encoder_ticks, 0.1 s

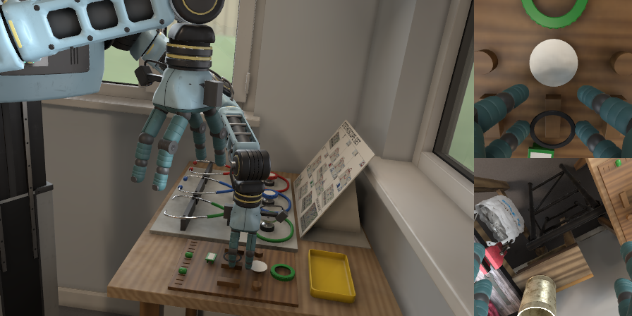R joints 81 17 -67 75 -104 107 144, 535 -69 334, 0 0 -100, 0 100 0, 112, tips 19 -66 131, 19 66 131, -19 66 131, -19 -66 131. L joints 47 38 -72 79 -121 74 -22, 487 216 30, 0 0 -100, 47 -88 0, 40, tips 18 28 131, 19 -28 131, -19 -29 131, -19 28 131. Torso joints 846. Base. Camera 868 -474 522, -49 81 -31, 83 54 9
2972,2239,1288,2900,863,3270,3689,112,19,-66,131,19,66,131,-19,66,131,-19,-66,131,2587,2476,1223,2942,670,2890,1800,40,18,28,131,19,-28,131,-19,-29,131,-19,28,131,846,0,0,2048

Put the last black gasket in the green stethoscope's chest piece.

2972,2239,1288,2901,863,3270,3689,112,19,-66,131,19,66,131,-19,66,131,-19,-66,131,2587,2490,1226,2962,671,2894,1804,41,18,28,131,19,-28,131,-19,-26,130,-19,26,131,846,0,0,2048
